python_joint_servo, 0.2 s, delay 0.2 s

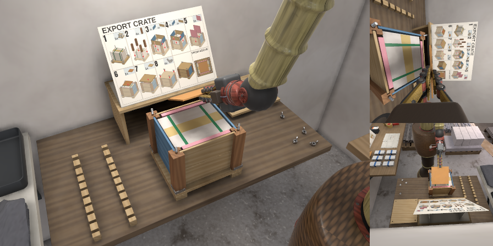R joints -1 -3 61 107 22 -42 -97, 606 -58 368, 80 -24 -55, 53 -15 83, 4. Torso joints 410. Base. Camera 86 478 917, 57 -48 -67, -67 -75 -3
arm.servo_j([-0.019, -0.054, 1.060, 1.860, 0.389, -0.729, -1.699])
arm.gripper.move(0.004)
torso.move(0.410)
base.move(0.000, 0.000, 0.000)

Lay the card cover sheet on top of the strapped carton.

arm.servo_j([-0.085, 0.021, 1.089, 1.814, 0.437, -0.759, -1.674])
arm.gripper.move(0.000)
